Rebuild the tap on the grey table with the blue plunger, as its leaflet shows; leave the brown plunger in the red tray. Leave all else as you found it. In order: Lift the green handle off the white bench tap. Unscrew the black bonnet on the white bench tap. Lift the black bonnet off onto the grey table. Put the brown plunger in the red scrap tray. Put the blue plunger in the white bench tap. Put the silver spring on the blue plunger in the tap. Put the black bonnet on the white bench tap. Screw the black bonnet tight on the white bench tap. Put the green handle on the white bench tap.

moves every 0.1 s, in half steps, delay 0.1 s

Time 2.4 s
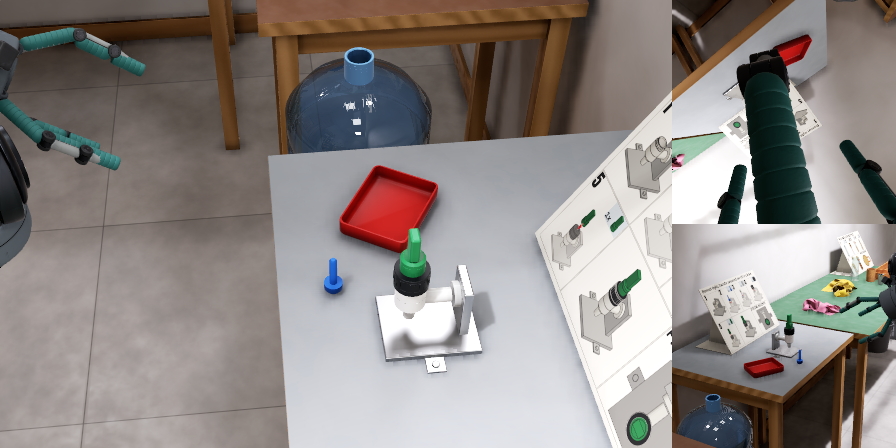C546 R434677459582556507484511598128e388582433

hold
R508500497506506501500
R519500492516512503500
R531502489522518502500
R535504485526522504500
R535504487528522504500
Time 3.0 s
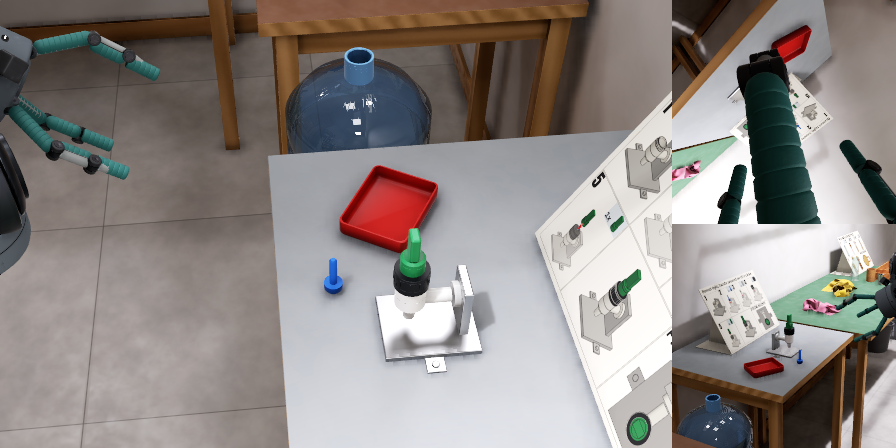C546 R439678458582557506495498600128e390582432

R535504487528522504500
R537504485528522504500
R537504485528522504500
R535504487528522504500
R535504487528522504500
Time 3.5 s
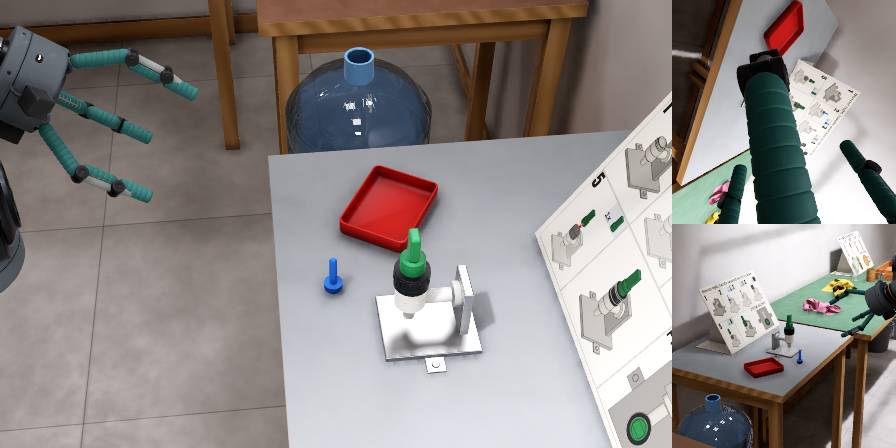C546 R449679454581558504516471594128e397582429

R535504487528524504500
R535504487528524504500
R535504487528522502500
R537504487528522502500
R535504487528522504500
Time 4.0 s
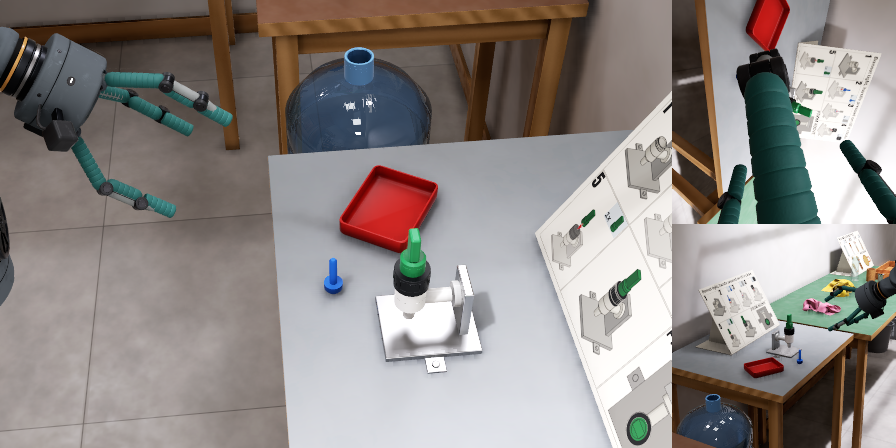C546 R458680450580560502537448577128e404582426

R537504485528522504500
R537504485528522504500
R535504487528522504460
R535502489528520504460
R535502487528522504460
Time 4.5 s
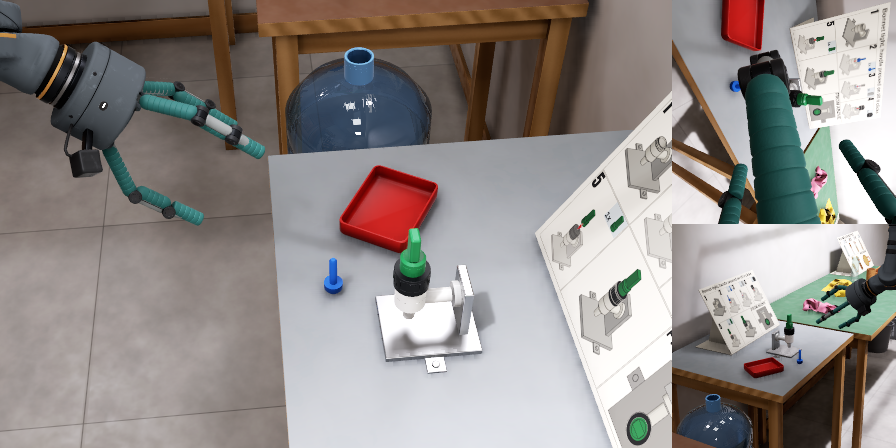C546 R468681447579562501553432551124e410582421

R535502487528522504460
R535502487528522504460
R535502485528522504460
R535502487528522504460
R537502487528522504461
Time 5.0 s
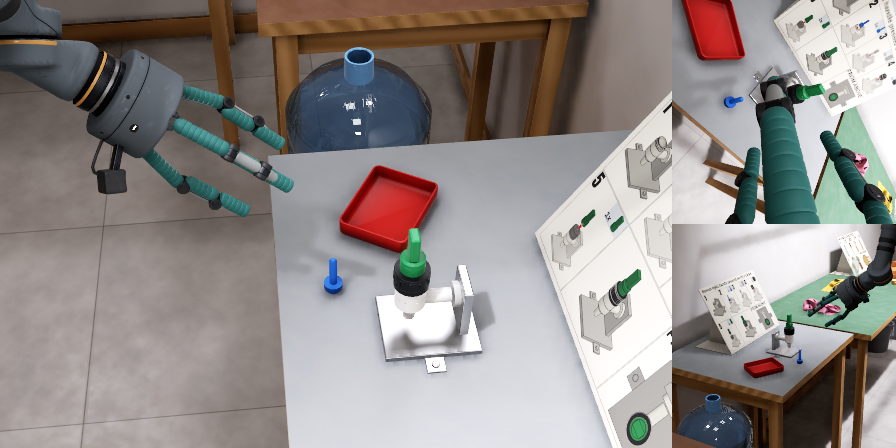C546 R478682443577564501563425519081e416583415

R537500487528522504500
R535500487530522501500
R535500487530522501500
R535500487528522504500
R535500487528522504500
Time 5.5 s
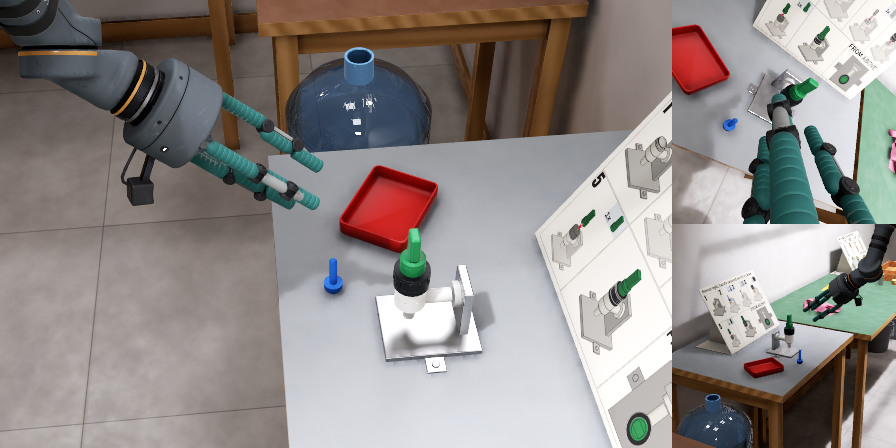C546 R487682439575566502565426484046e421583409

R535500487528522504500
R537500485528522504500
R537500487528522504500
R535500487528522504500
R535498487528522504500
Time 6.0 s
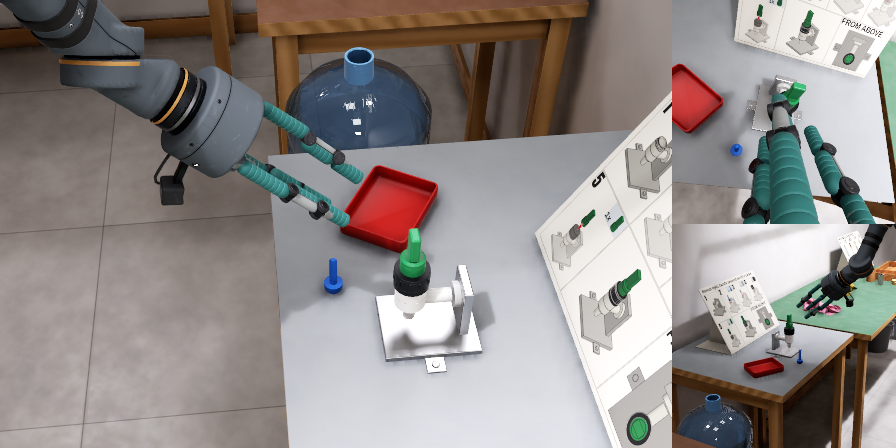C546 R497683436574568504560437451046e426584403

R535500487530522503500
R537500487530522501500
R537500487528522502500
R533502487526520504500
R527504490524518504500
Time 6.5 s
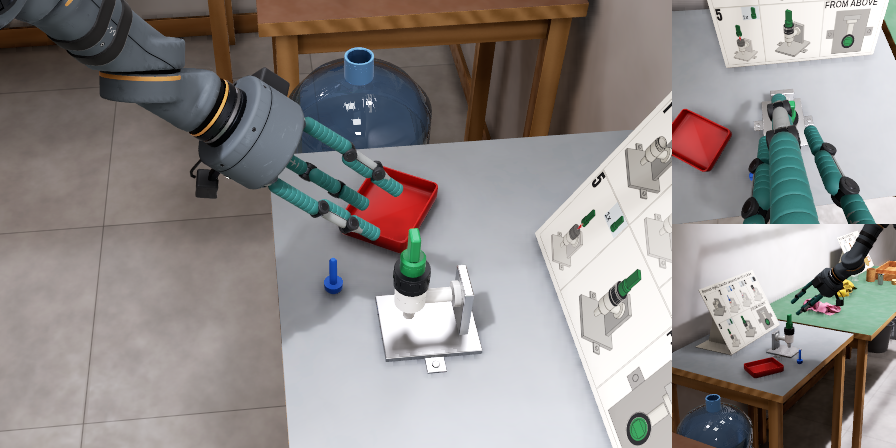C546 R507683432573568506548455425046e430587398

R519504492516512501500
R508502497506504499500
hold
hold
R502500500
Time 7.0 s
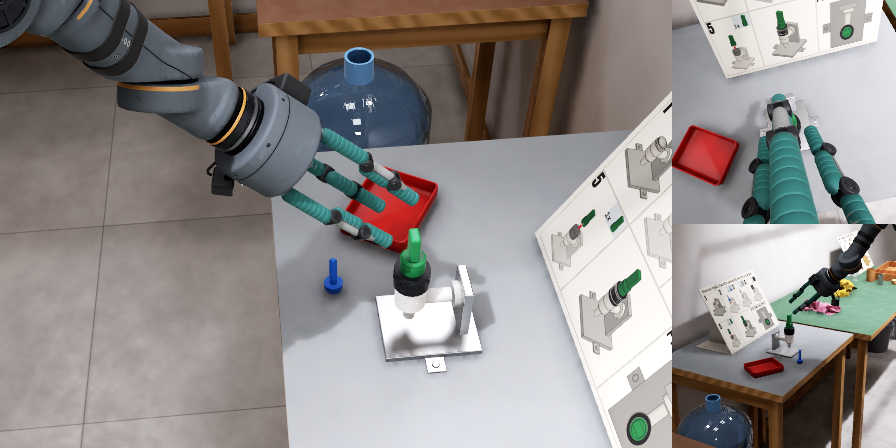C546 R510684431573568508543463418046e432588396

R508510499
R516520501500500502500
R524528500
R526532502500500502500
R526532504
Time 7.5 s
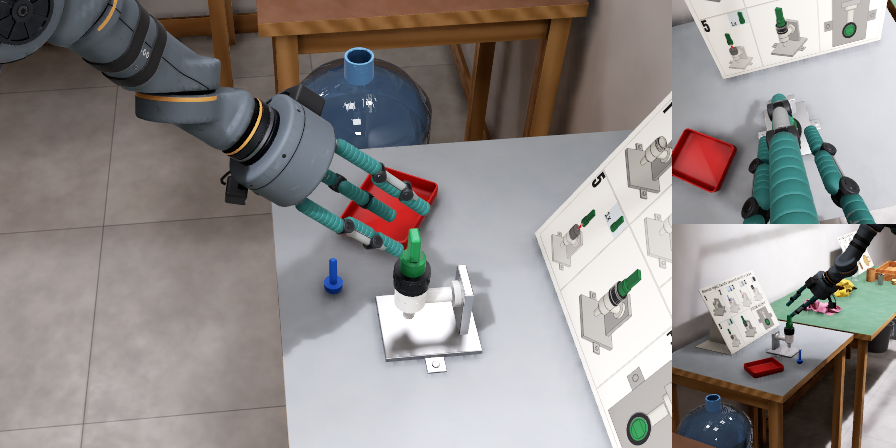C546 R514688431572569507543464417046e435591397

R524526504
R520522502
R518518500
R510510501
R502504500
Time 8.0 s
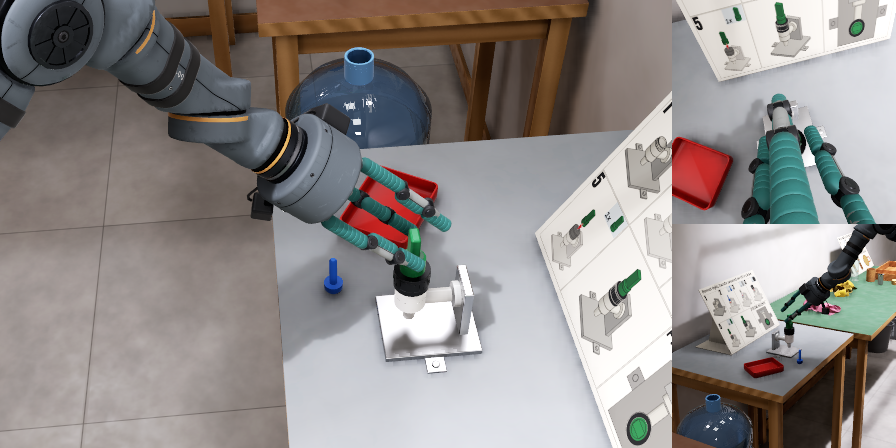C546 R520695431572569507543464417046e440598399

R500500500
R500500500500500500473
hold
hold
hold
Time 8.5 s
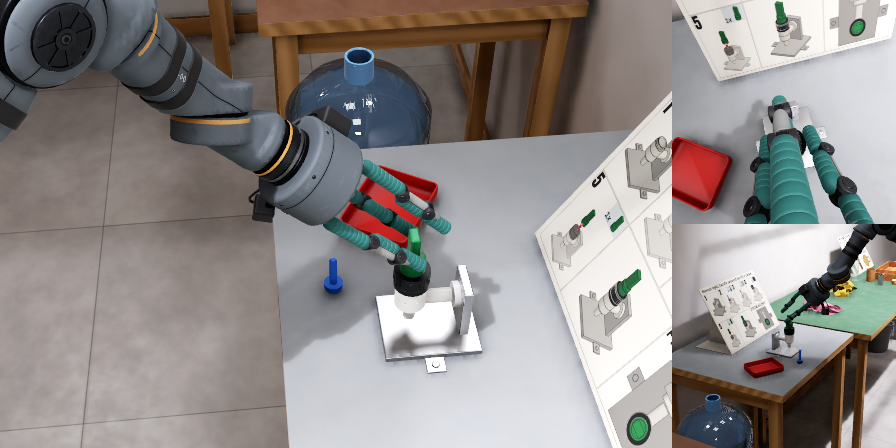C546 R520695432572569508543464417039e441598399

hold
hold
hold
hold
R500500500500500500490
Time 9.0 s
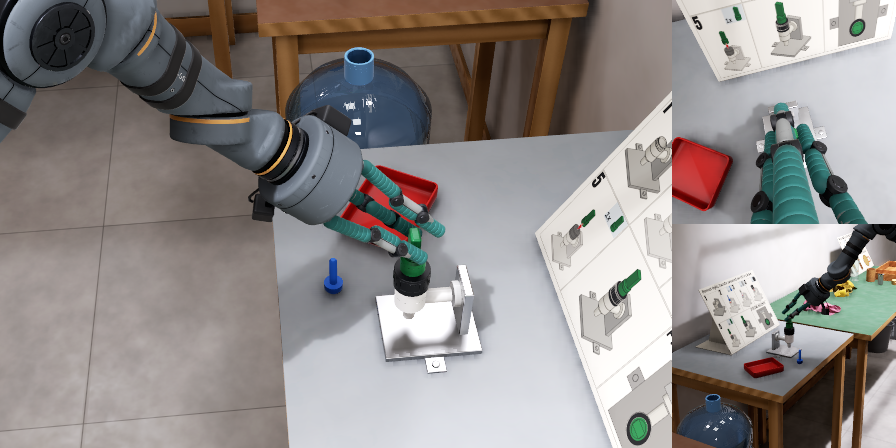C546 R520695432572569508543464417026e441598399

hold
hold
hold
hold
R500494500
R500484500
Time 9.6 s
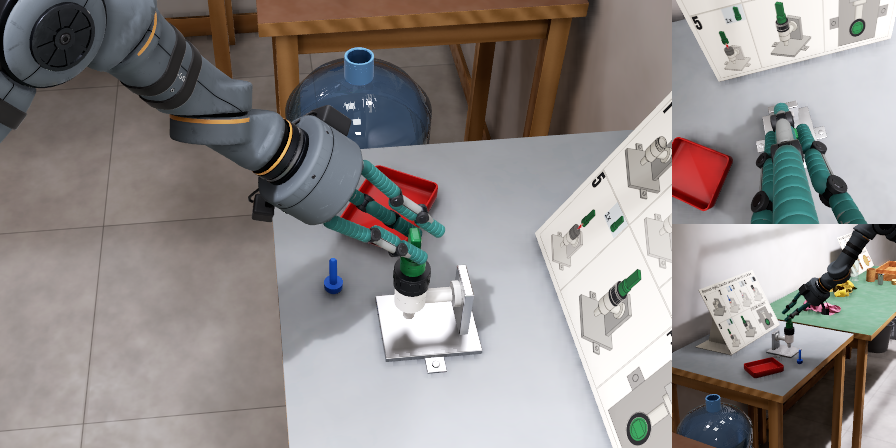C546 R520695432572569508543464417025e441598399

R500470500
R504458504
R520456522500504500500
R538464547500510500500
R554480570498512500500
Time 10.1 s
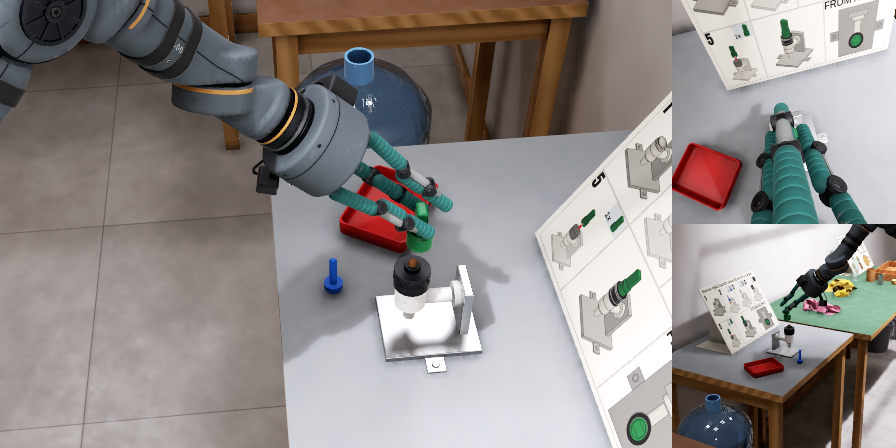C546 R523685434572569507542465416025e441592399

R561498581498514500500
R561518579500516498500
R556536570500516496500
R538564547500512496500
R520590524502510498500
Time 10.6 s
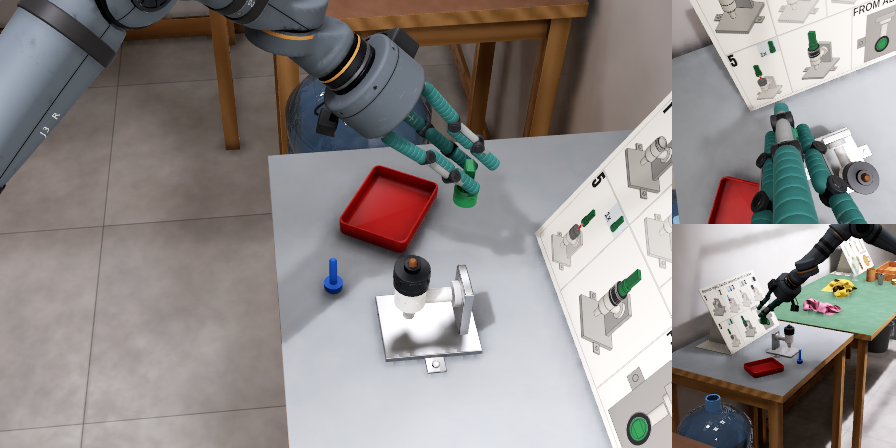C546 R538689454571570496530464412025e454600420

R508602505502508498500
R502604500502508498500
R500596500502508498500
R498584500500506500500
R498560496500504500500
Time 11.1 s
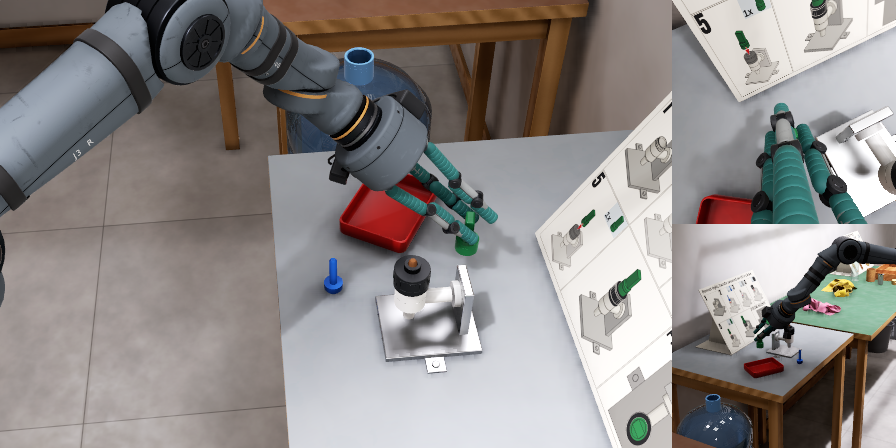C546 R540715456571569490522464409025e459622430

R500536498
R500522498
R500516500
hold
R500502500
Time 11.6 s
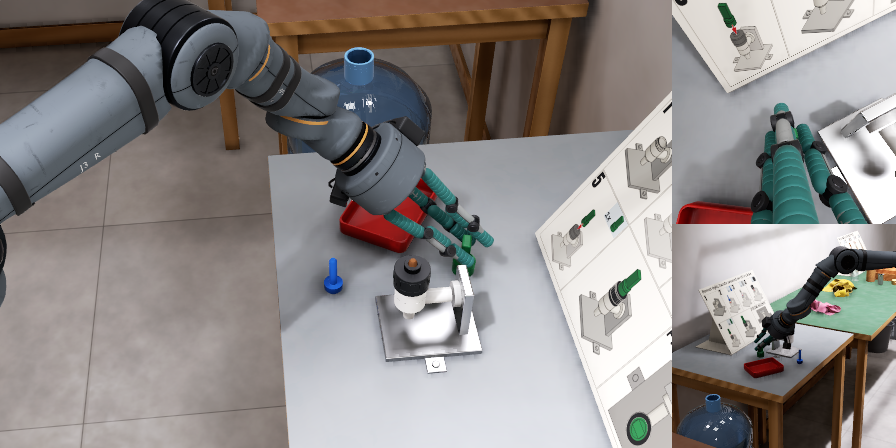C546 R540724456571569489521464409025e460630432

hold
hold
R500502500500500500516
hold
hold
hold
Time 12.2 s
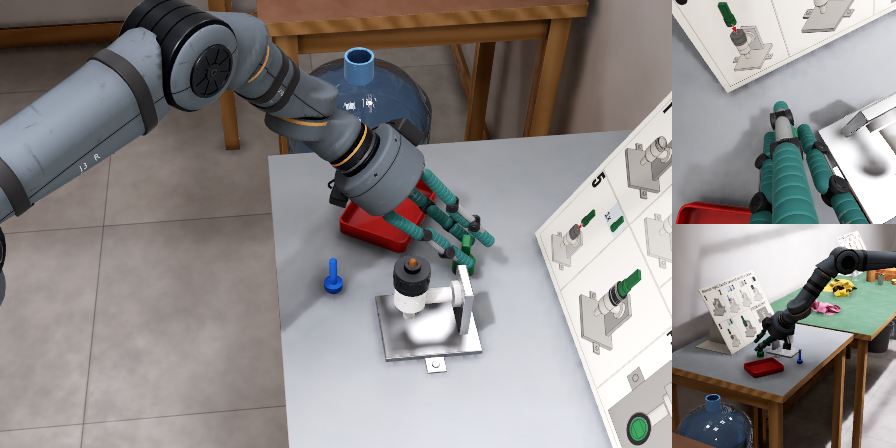C546 R540724456572569489521464409033e460631432

hold
hold
hold
hold
R500482500
R500462500500502502516
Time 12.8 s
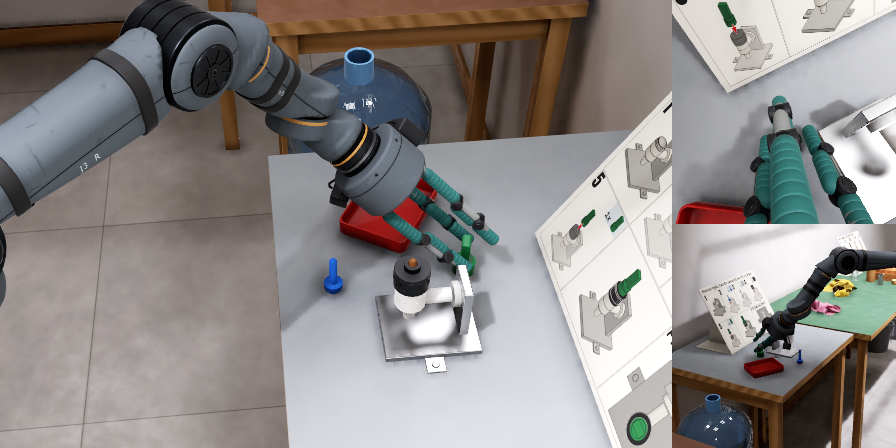C546 R540724456571569489521464409042e460631432

R498446498503506508500
R498440498507512515500
R498440498510518521500
R498442498510520525500
R494444497512522527500
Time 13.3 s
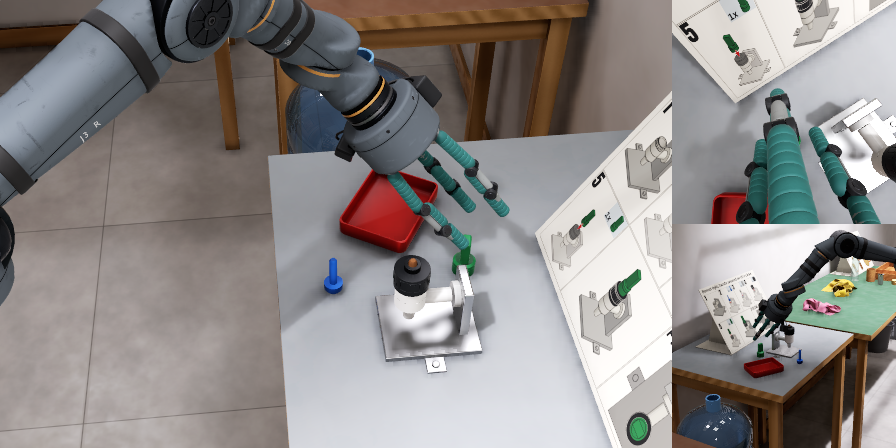C546 R540708455562578487516472405058e462616431

R491448493513522529500
R485456485513522529500
R478466478512522527500
R471478468514522527500
R462488457514522529500
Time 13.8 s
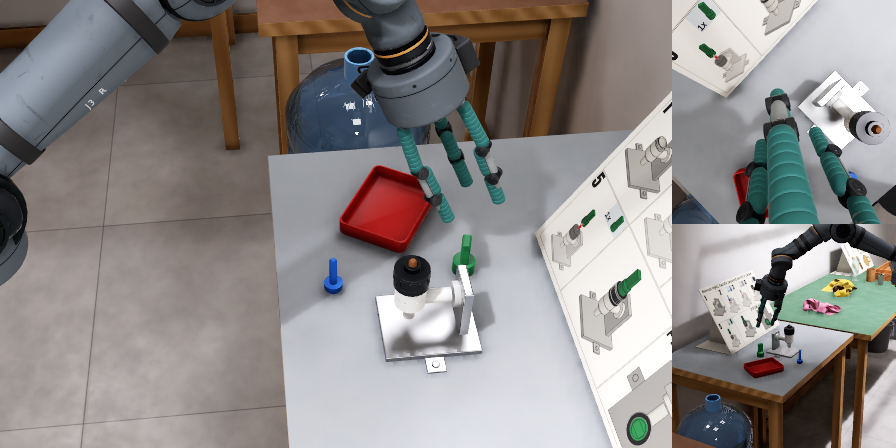C546 R535696452537592487502486401058e465604429

R458496449514522529500
R455500446514522527500
R455502442512522527500
R453504444513520529500
R460504453512518525500
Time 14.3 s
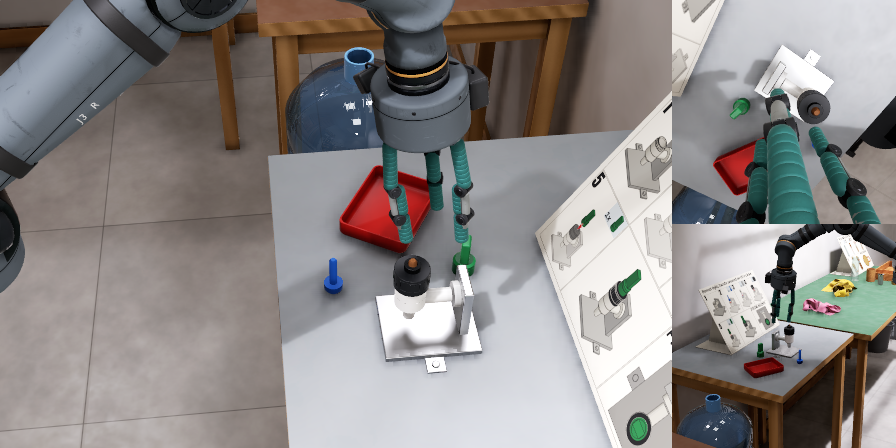C546 R524695438512599495484497401058e468598417

R471502462510514519500
R482502479503508512500
R493502493500504504500
hold
R500500500
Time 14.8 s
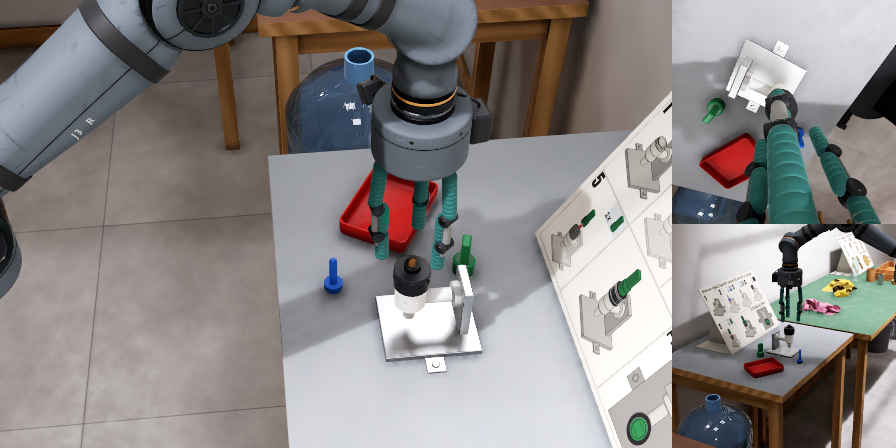C546 R518696432500600500476500403058e470597409

R500502498
R502514498500508500500
R502530500500516500500
R502542502500520500500
R500546502500522500500
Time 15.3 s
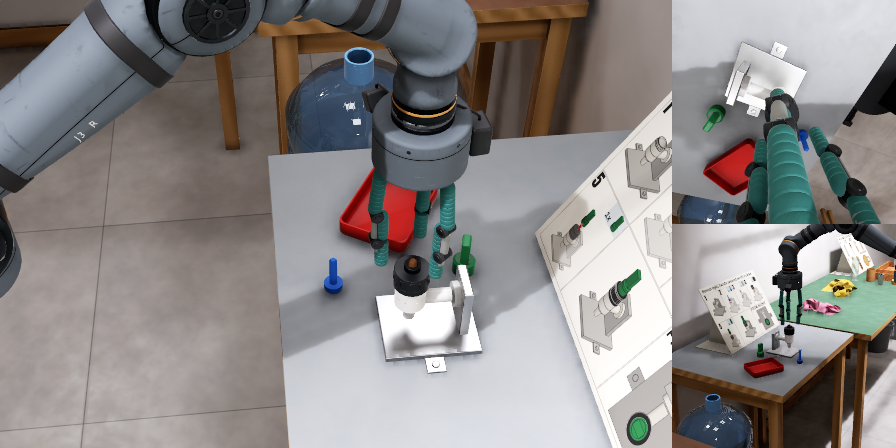C546 R519700432500600500468500405058e471598410

R500542500500520500500
R502534500500518500500
R502520500
R500508500500504498500
hold
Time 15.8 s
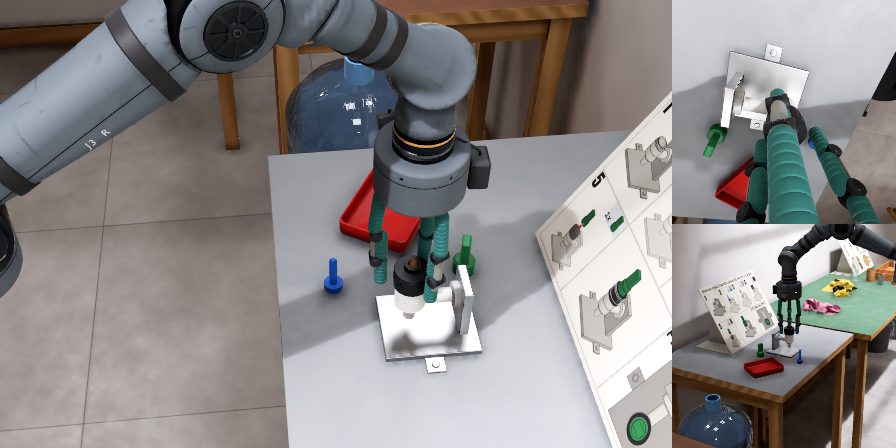C546 R519709432499600500454500411058e474604411

R500498500500500500474
hold
hold
hold
hold
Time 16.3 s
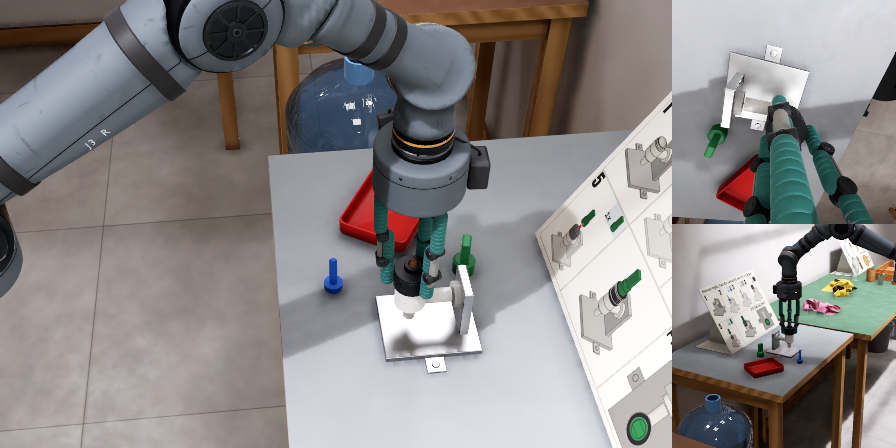C546 R519709432500600500454500411042e474603411

hold
hold
hold
hold
hold
R500500500500486500500
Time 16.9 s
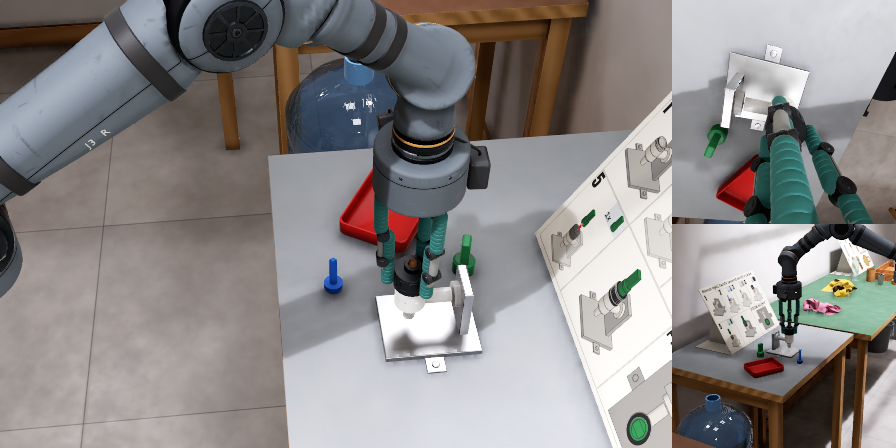C546 R519709432500600500454500411041e474604411

R500500500500468500500
R500500500500438500500
R500500500500412500500
R500500500500402500500
R500500500500400500500
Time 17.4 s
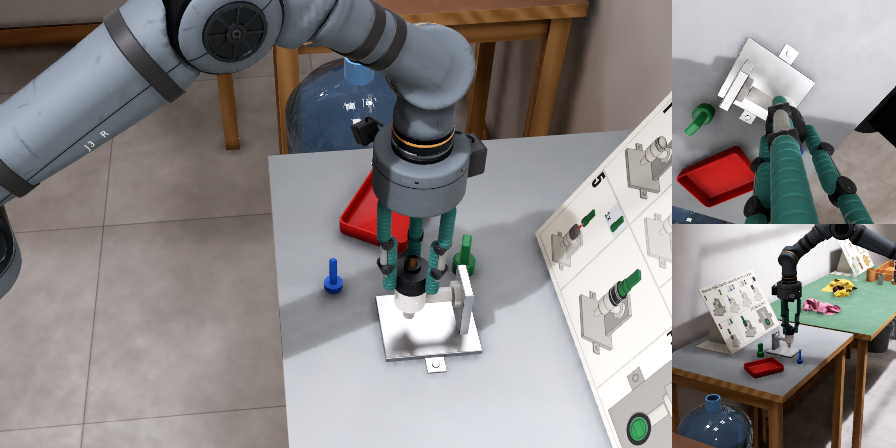C546 R519709432500600500496500400041e473604411

R500500500500398500500
R500500500500400500500
R500500500500400500500
R500500500500400500500
R500500500500400500500
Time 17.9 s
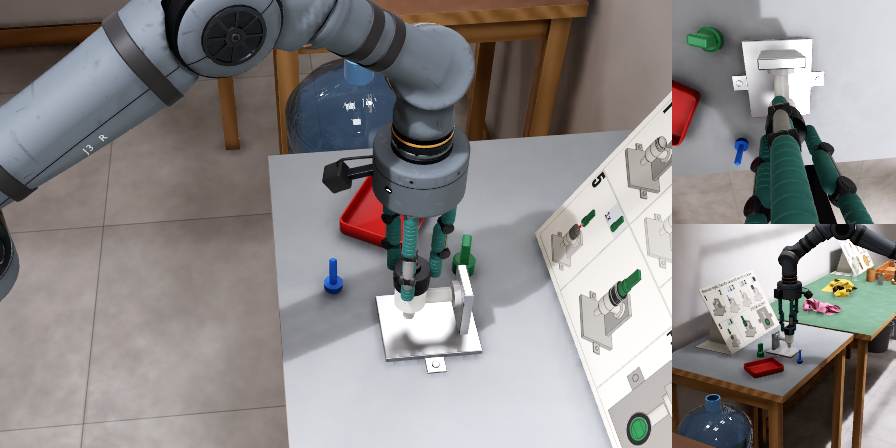C546 R519709432500600500579500438041e473604410

R500500500500398500500
R500500500500398500500
R498500500500400500500
R498500500500400500500
R498500500500400500500
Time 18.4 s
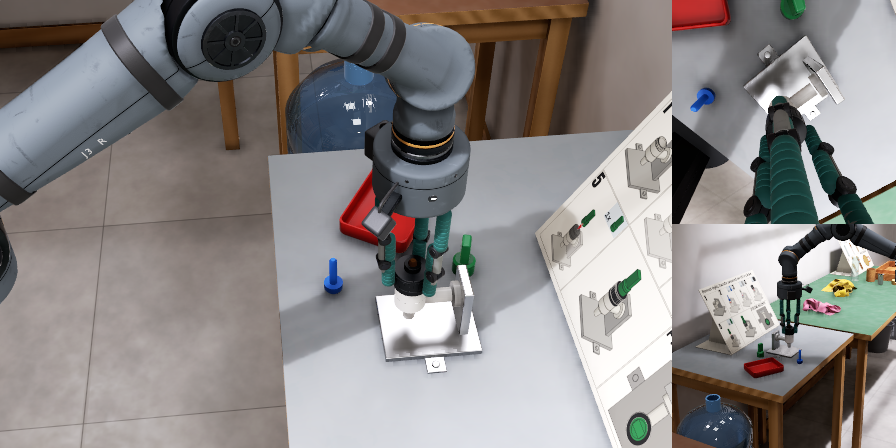C546 R519709432500600500596500528041e473604410

R498500500498400500500
R498500500498400500500e498510496
R500500500500400500500
R500500500500406500500
R500500500500440500500
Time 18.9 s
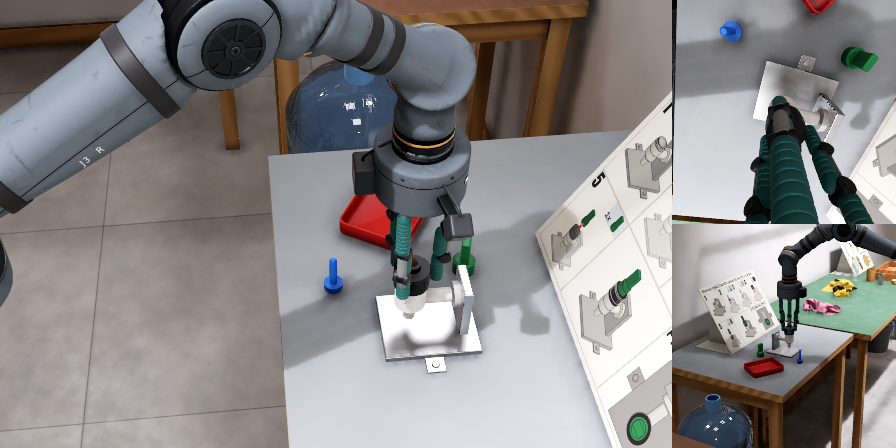C546 R519709432500600500534500594041e473606409

hold
hold
hold
R500500500500500498511
R500500500498508498500
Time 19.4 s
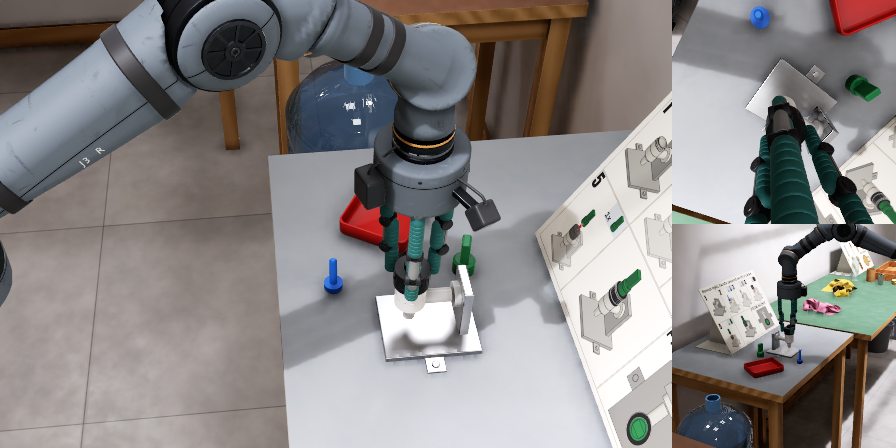C546 R519709432500600500508500600041e473606409

R500500500500548500500
R500500500500588500500
R500500498500606500500
R498500500500610500500
R500500500500610500500
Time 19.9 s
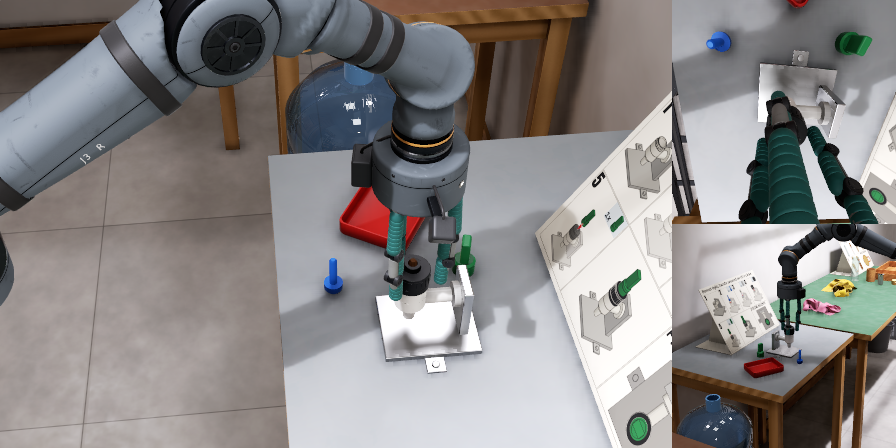C546 R519709431500600500567500574052e473605409

R500500502500610500500
R500500500500610500500
R500500500500610500500
R500500500500610500500
R500500500500610498500
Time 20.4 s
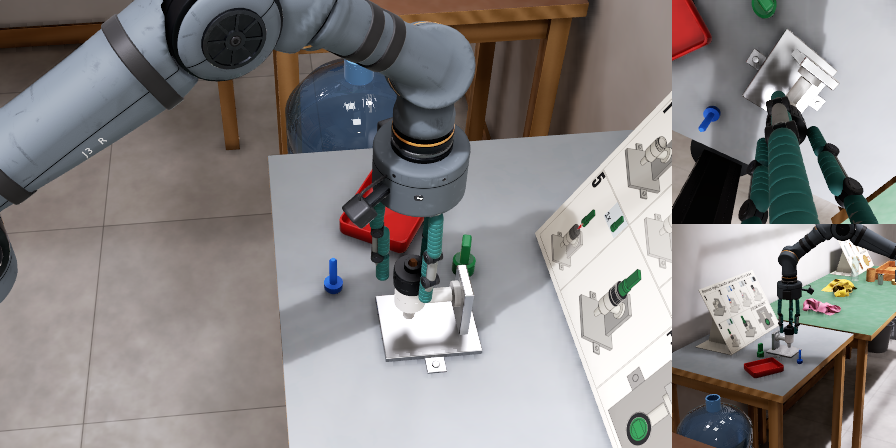C546 R519709432500600500598500481052e473605410

R502500500500610498500
R500500500502610500500e502504496
R500500500502610500500
R500500498500610500500
R500498500500610500500
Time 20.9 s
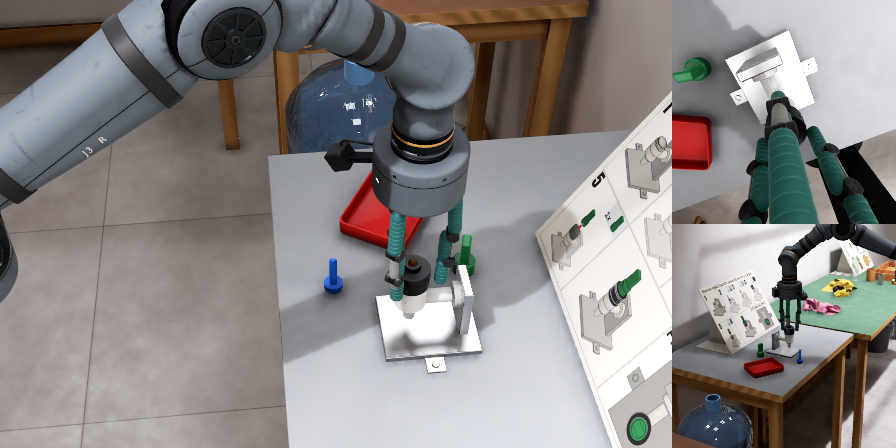C546 R519709431500600500533500406052e473604410

R498500502500610500500
R500500500500610498500
R500500500500608498500
R500500500502608500500
R500500500502610500500
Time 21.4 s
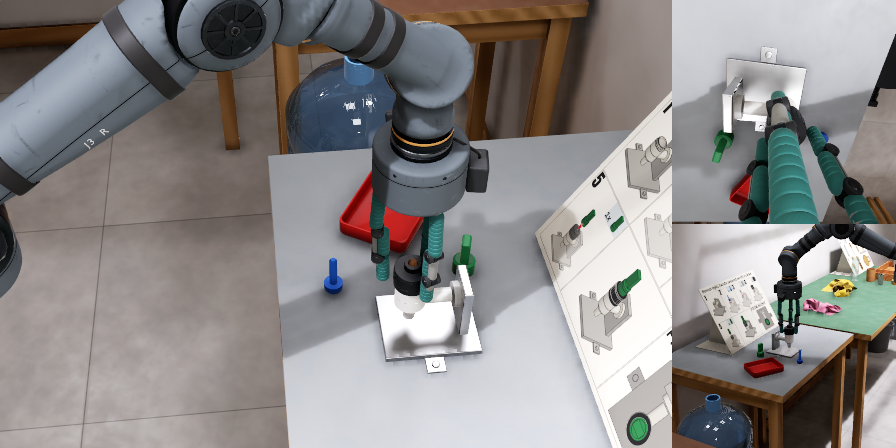C546 R519709432500600500436500423052e473603411

R500500500500610500500
R500500500500610500500
R500500500500610500500
R500500500500610500500
R500500500500610500500
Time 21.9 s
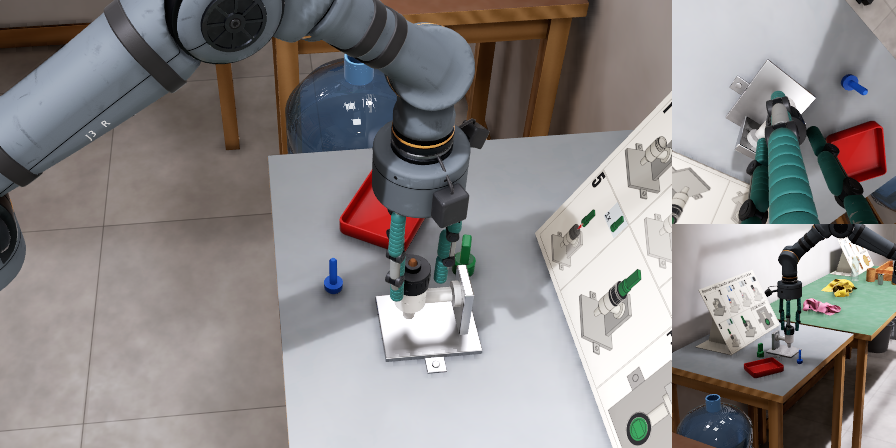C546 R519709432500600500401500516052e474602412

R500500500500602500484e498498500
R500500500498568500500
R500500500498532500500
hold
R500500500500492500500
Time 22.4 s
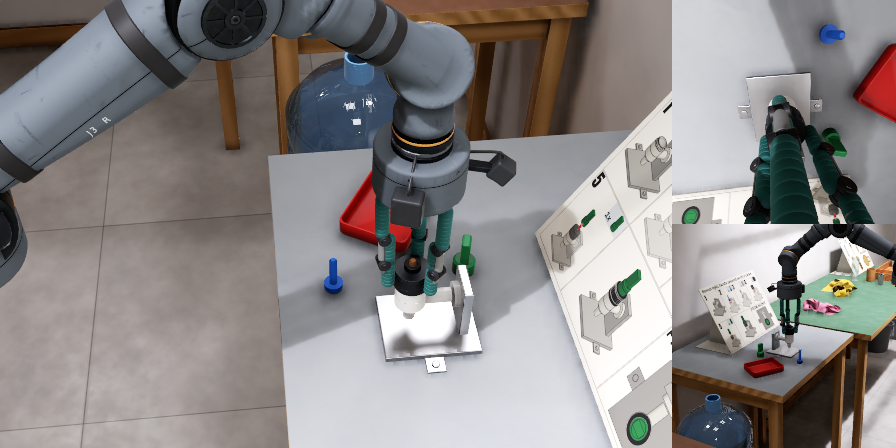C546 R519709432500600500430500572042e474602413

R500500500500452500500
R500500500500412500492
R500500500500394500500
R500500500500390500500
R500500500500390500500
